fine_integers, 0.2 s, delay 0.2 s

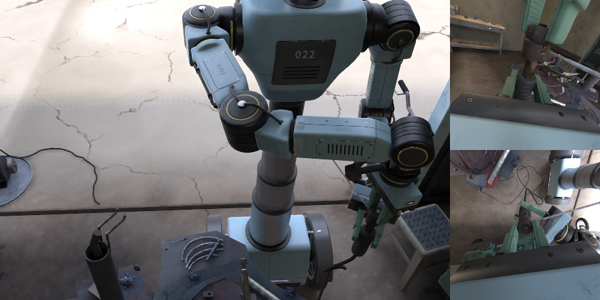R 444 119 288, 0 0 -100, -98 -22 0, 30. L 456 112 200, 88 -46 -11, -46 -89 1, 32. Camera 909 -221 989, -68 3 -73, 4 100 0
44436,11850,28773,-24489,19651,-53,3038,45612,11151,20008,20650,-4940,18456,3249

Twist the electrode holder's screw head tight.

44437,11861,28794,-23932,20343,-78,0,45604,11197,20038,20752,-4787,18545,0
